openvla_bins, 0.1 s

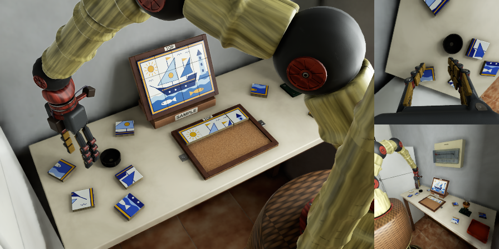R -294 78 1022, 2 70 71, 84 38 -39, 67. Camera 1663, 0 -70 -72

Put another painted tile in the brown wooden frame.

116 133 128 128 126 126 130
